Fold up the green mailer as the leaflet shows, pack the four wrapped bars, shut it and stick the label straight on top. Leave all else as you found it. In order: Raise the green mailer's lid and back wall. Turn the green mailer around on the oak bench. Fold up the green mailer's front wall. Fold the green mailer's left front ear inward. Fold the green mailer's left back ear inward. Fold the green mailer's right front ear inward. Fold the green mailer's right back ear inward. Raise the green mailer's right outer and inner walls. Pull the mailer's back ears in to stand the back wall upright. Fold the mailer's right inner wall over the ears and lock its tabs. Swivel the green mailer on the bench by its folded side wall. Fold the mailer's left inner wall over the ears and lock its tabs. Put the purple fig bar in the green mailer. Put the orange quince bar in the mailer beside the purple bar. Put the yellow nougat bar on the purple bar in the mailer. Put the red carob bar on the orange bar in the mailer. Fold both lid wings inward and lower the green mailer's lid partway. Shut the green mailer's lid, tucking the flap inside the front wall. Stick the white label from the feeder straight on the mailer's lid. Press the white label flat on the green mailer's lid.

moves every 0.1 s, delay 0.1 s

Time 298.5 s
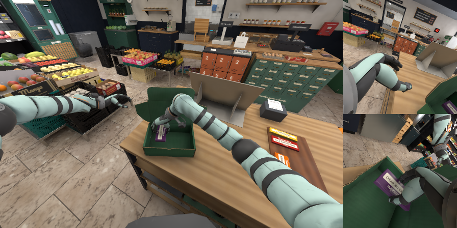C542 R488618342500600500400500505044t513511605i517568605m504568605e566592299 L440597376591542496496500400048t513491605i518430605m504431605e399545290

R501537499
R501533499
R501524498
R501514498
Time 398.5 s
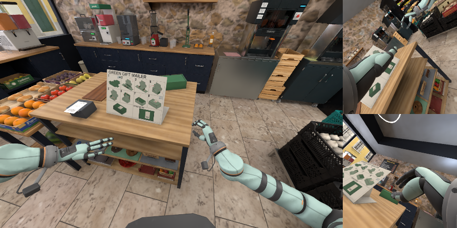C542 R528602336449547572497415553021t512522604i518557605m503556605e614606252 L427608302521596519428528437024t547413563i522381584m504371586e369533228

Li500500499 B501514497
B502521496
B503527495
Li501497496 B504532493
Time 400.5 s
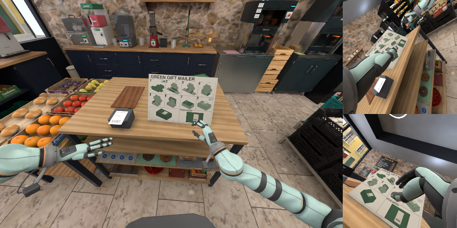C542 R527602336449547572497415553021t512522604i518557605m503556605e613606252 L427608302521596519428528437024t547413563i522382584m504371586e368533228

B509568486
B509566486
B508563487
B508561487
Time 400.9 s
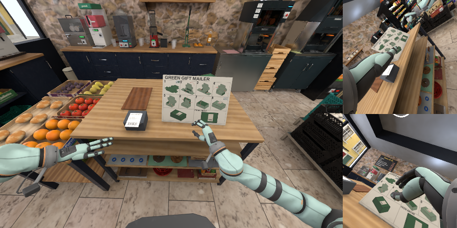C542 R527602336449547572497415553021t512522604i518557605m503556605e610606252 L427608302521596519428528437024t547413563i522382584m504371586e365533229

B508557488
B507553489
Li500500499 B506549490
B505545491
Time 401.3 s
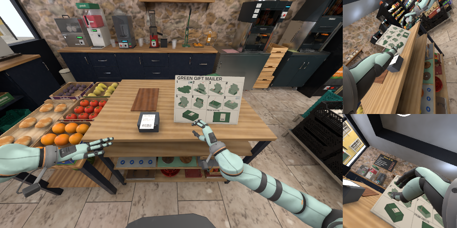C542 R527602336449547572497415553021t512522604i518557605m503556605e614606252 L427608302521596519428528437024t547413563i522381584m504371586e369533228

B505540492
Li500497496 B504534493
B503529494
B503523495
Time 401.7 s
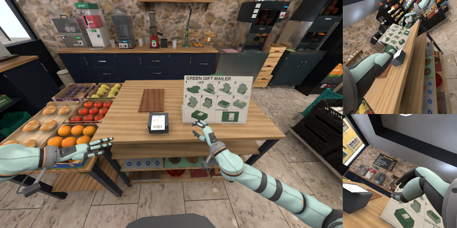C542 R527602336449547572497415553021t512522604i518557605m503556605e612606252 L427608302521596519428528437023t547413563i522383586m504371586e367533229

B502518496
B501512497
B501506499
hold
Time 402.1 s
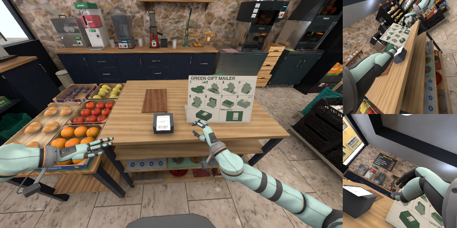C542 R528602336449547572497415553021t512522604i518557605m503556605e614606252 L427608302521596519428528437024t547413563i522382585m504371586e369533228

hold
hold
hold
hold
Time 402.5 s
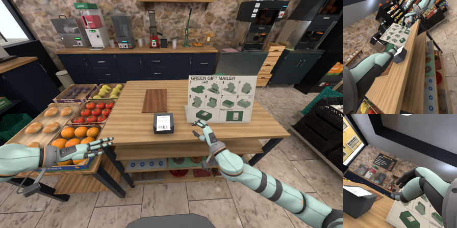C542 R527602336449547572497415553021t512522604i518557605m503556605e613606252 L427607302521596519428528437024t547413563i522382585m504371586e368533228

R481507502
R462517505
R456520506e461525516
R456519506e461520516
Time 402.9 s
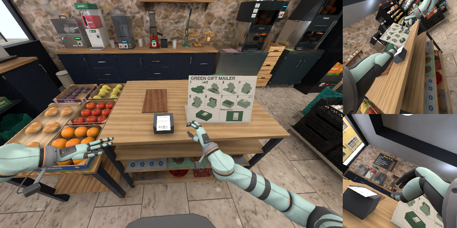C542 R519606337448547572497415553021t512522604i518557605m503556605e605612255 L427608302521596519428528437024t547413563i522382584m504371586e368533228

R456519506e460518514
R458519506e460515512
R466517509e466510511
R475514513e473505511
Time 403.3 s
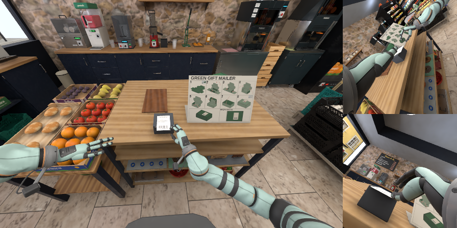C542 R499615340449546572497415553021t512522604i518557605m503556605e588620261 L427607302521596519428528437024t547413563i522382584m504371586e368533228

R485510515e481501511
R492507515e487498510
R497502514
R500500512
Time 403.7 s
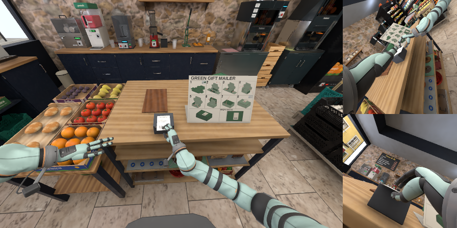C542 R491620346448546572497415553021t512522604i518557605m503556605e579621266 L427607302521596519428528437024t547413563i522382584m504371586e369533228

R501499507
hold
hold
hold
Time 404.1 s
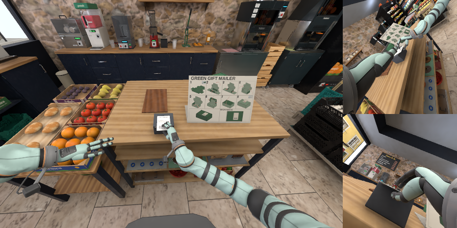C542 R491621350449547572497415553021t512522604i518557605m503556605e577620268 L427608302521596519428528437024t547413563i522381584m504371586e368533228

Li500500499
hold
R501499500
Li501497496
hold
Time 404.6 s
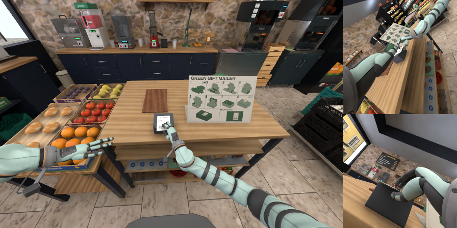C542 R491621351449547572497415553021t512522604i518557605m503556605e577620268 L427608302521596519428528437023t547413563i522383586m504371586e368533228

hold
Rt500504500i500496500m500496500
hold
Rt500504500i500496500m500495500
Rt500503500i500495500m500495500
Rt500503500m500495500
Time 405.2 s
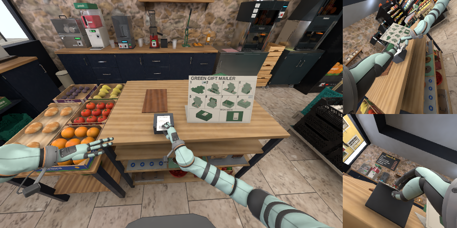C542 R491621351449547572497415553015t513525604i518553605m503553605e577620268 L427608302521596519428528437024t547413563i522382585m504371586e368533228

Rt500503500i500495500m500495500
Rt500503500i500495500m500495500
Rt500503500i500495500m501500500
Rt500503500i500495500m500501499
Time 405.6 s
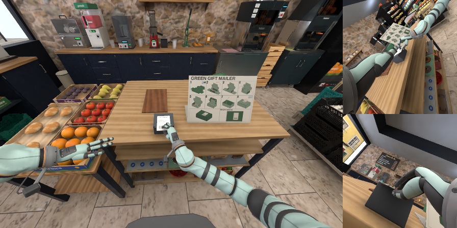C542 R491621351449547572497415553006t513529604i518548605m503548606e577620268 L427608302521596519428528437024t547413563i522382585m504371586e368533228

Rt500504500i500495500m500501499
Rt500504500
Rt500501500i500498499m500499500
Rt501505498i500496498m500498499
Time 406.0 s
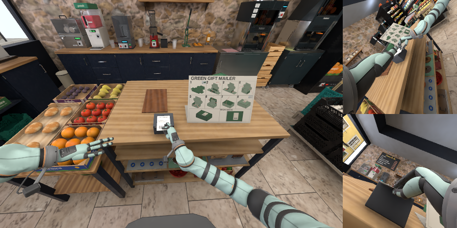C542 R491621351449547572497415553002t513531605i518544606m503549605e577620268 L427608302521596519428528437024t547413563i522382584m504371586e368533228

Rt501506498i499495498
Rt501507498m500497499
Ri499494498
hold
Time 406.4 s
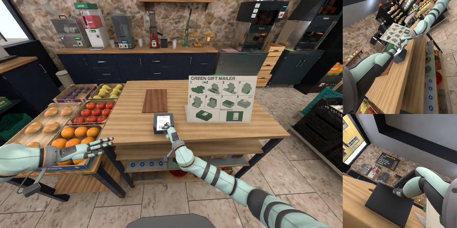C542 R491621351449547572497415553001t513532604i517543606m503549605e577620268 L427608302521596519428528437024t547413563i522382584m504371586e368533228

hold
R501494498502500500500
R501488497505500500500
R501484495505500500500
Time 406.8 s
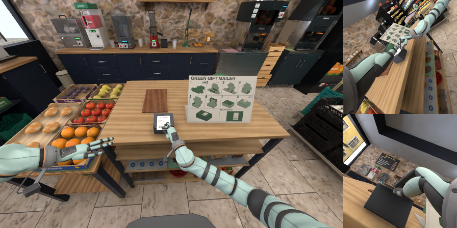C542 R491620350449545573497414551000t513533604i517543606m503547604e577620268 L427608302521596519428528437024t547413563i522381584m504371586e368533228

R501481493504500500500
R502477492504500501500
R502474491503500501500e505497504 Li500500499
R501473491502500500500
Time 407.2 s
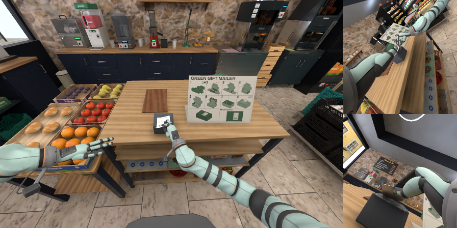C542 R491612348449541575497411546000t513534604i517542605m503546604e578620267 L427608302521596519428528437024t547413563i522381584m504371586e368533228

R501473491502500500500
R501471490 Li500497496
R501471490
R501481493e503495506
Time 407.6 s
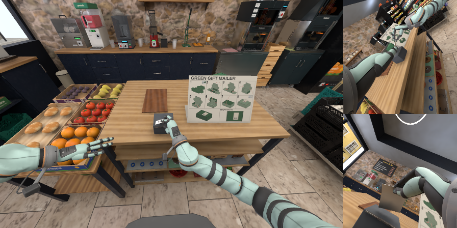C542 R491599344449539576497410544000t513534604i517542605m503546604e580619269 L427608302521596519428528437023t547413563i522383586m504371586e368533228

R502493497e502497504
hold
hold
hold
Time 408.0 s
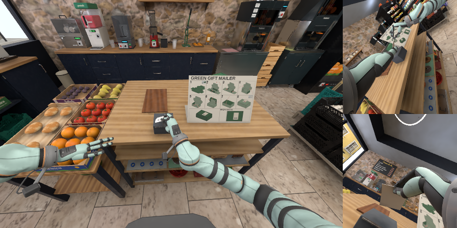C542 R491596343449539576497410544000t513534604i517542605m503546604e581618270 L427607302521596519428528437024t547413563i522382585m504371586e368533228

B499497501
B498492502
Rm500498499 B496486503
B494480504
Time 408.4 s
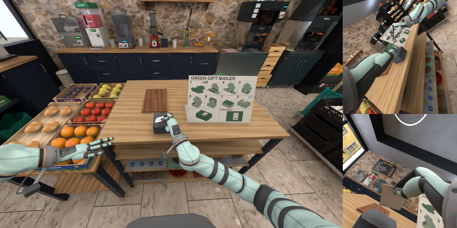C542 R492596343449539577497410544000t513534604i517542605m503546604e582617270 L427608302521596519428529437024t547413563i522382585m504371586e369533228

B493474505
B492468506
B490463507
B489458508
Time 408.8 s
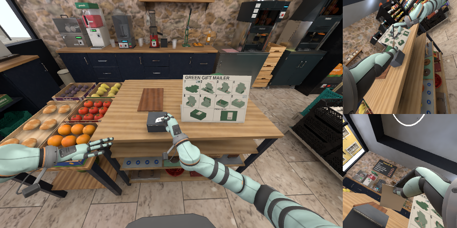C542 R492596343449539577497410544000t513534604i517542605m503546604e580617270 L427608302521596519428528437024t547413563i522382584m504371586e367533229

B488453509
B487449510
B486445511
B485441512
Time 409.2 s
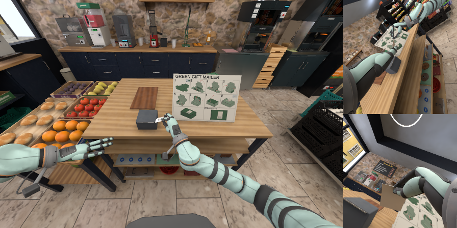C542 R492596343449539577497410544000t513534604i517542605m503546604e579618271 L427608302521596519428528437024t547413563i522382584m504371586e366533229

B484438512
B483436512
B482434513
B482432514
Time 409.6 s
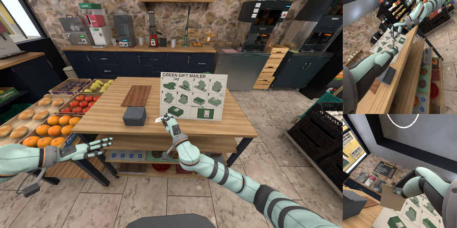C542 R491596343449539577497410544000t513534604i517542605m503546604e578618271 L427607302521596519428528437024t547413563i522382584m504371586e365533229

B482431514
B482430514
B482430514
Li500500499 B482430513
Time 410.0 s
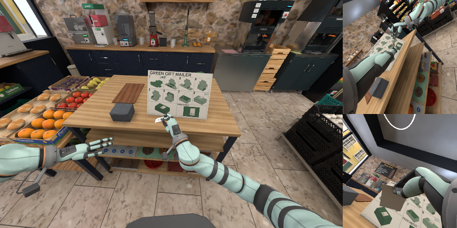C542 R491596343449539577497410544000t513534604i517542605m503546604e581618271 L427607302521596519428528437024t547413563i522381584m504371586e369533228

B483432513
B483433513
Li500497496 B483435513
B484438513
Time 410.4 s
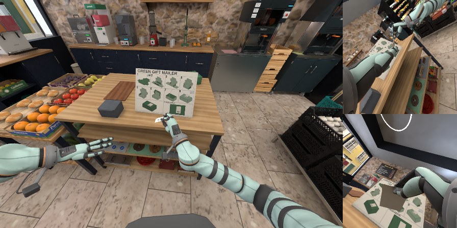C542 R491596343449539576497410544000t513534604i517542605m503546604e577618271 L427607302521596519428528437023t547413563i522383586m504371586e365533230

B485441512
B485444511
B486448510
B488452509
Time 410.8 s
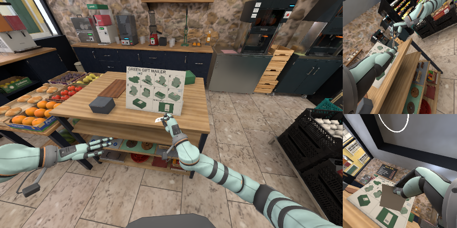C542 R491596343449539576497410544000t513534604i517542605m503546604e578618271 L427607302521596519428528437024t547413563i522382585m504371586e365533229

B489457508
B490462508
B491467507
B493472505
